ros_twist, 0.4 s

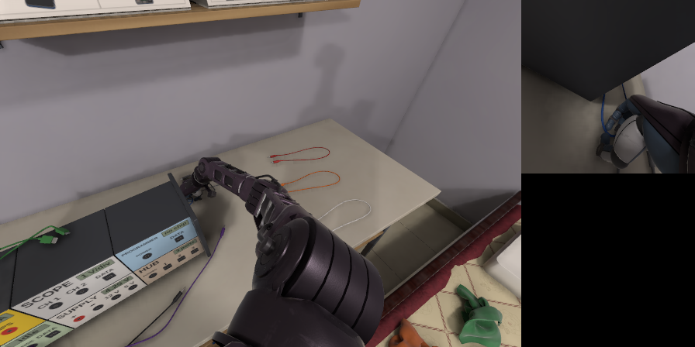R 532 -420 799, 10 -14 -99, 81 59 -1, 1, tips 15 27 91, 16 45 91, 6 36 62, -8 34 55, -18 33 50. Base. Head -65 44. Camera 85 -77 1439, 30 -64 -70, -91 -42 0

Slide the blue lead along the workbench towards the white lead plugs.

twist: {linear: {x: 0.000, y: 0.000, z: 0.000}, angular: {x: 0.00, y: 0.00, z: 0.00}}
gripper: {position: 0.000}
thumb: {thumb_x: 0.000, thumb_y: 0.003, thumb_z: -0.001}
index: {index_x: 0.003, index_y: -0.008, index_z: -0.001}
middle: {middle_x: 0.000, middle_y: 0.000, middle_z: 0.000}
ring: {ring_x: 0.000, ring_y: 0.000, ring_z: 0.000}
little: {little_x: 0.000, little_y: 0.000, little_z: 0.000}
cmd_vel: {linear: {x: 0.000, y: 0.000}, angular: {z: 0.000}}
head: {pan: 0.00, tilt: 0.00}
